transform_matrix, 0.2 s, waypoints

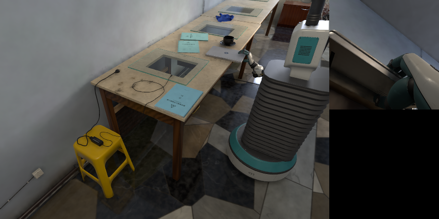R 445 -361 789, 100 6 1, -1 0 100, 36, tips 15 21 124, 21 72 125, 4 73 125, -12 73 122, -28 75 109. Base. Camera 108 1412 1579, 42 -64 -65, -84 -53 -2
matrix: -0.055 -0.008 0.998 0.445 0.998 0.000 0.055 -0.361 -0.001 1.000 0.008 0.789; gripper: 0.036; thumb: 0.015 0.021 0.124; index: 0.021 0.072 0.125; middle: 0.004 0.073 0.125; ring: -0.012 0.073 0.122; little: -0.028 0.075 0.109
base: 0.000 0.000 0.000

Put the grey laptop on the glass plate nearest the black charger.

matrix: -0.056 -0.006 0.998 0.452 0.998 0.001 0.056 -0.361 -0.002 1.000 0.006 0.790; index: 0.021 0.073 0.125; ring: -0.012 0.073 0.121; little: -0.028 0.076 0.109
